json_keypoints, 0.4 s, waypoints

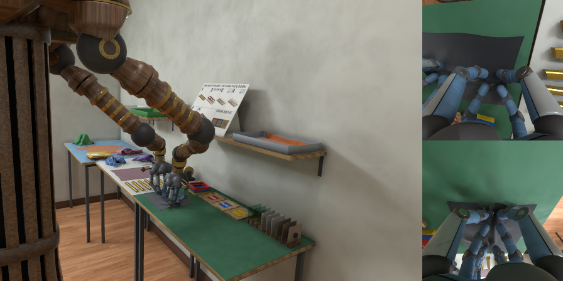R 616 189 23, 2 21 -98, -64 76 15, 31, tips 0 -26 179, 26 1 179, 0 25 179, -24 0 179. L 640 345 22, -2 -20 -98, -64 76 -14, 33, tips 0 26 179, 27 0 179, 0 -27 179, -31 -2 179. Base. Camera -210 -1042 627, 65 74 -17, 76 -65 5
{"right": {"points": [614.2, 163.8, 140.3, 632.7, 169.2, 19.1, 600.1, 208.0, 26.7], "thumb": [0.0, -25.7, 179.1], "index": [26.3, 0.5, 179.0], "middle": [0.2, 25.1, 179.3], "ring": [-24.5, 0.3, 179.5]}, "left": {"points": [642.1, 368.5, 140.0, 622.7, 364.8, 18.7, 656.8, 324.5, 26.2], "thumb": [0.0, 25.9, 179.0], "index": [27.2, 0.0, 179.0], "middle": [-0.3, -27.0, 179.1], "ring": [-30.7, -2.3, 178.5]}, "base": [0.0, 0.0, 0.000]}

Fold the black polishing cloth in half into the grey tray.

{"right": {"points": [612.6, 159.8, 135.8, 625.5, 172.1, 15.9, 603.7, 197.9, 21.1], "thumb": [0.0, -17.9, 178.3], "index": [17.9, -0.1, 178.4], "middle": [0.2, 15.7, 178.5], "ring": [-14.1, 0.3, 178.7]}, "left": {"points": [643.1, 372.8, 136.6, 628.8, 362.1, 16.5, 652.9, 333.6, 22.1], "thumb": [0.0, 18.2, 179.1], "index": [18.4, 0.0, 179.1], "middle": [-0.3, -18.0, 179.2], "ring": [-32.8, -0.4, 179.3]}, "base": [0.1, 0.1, 0.000]}
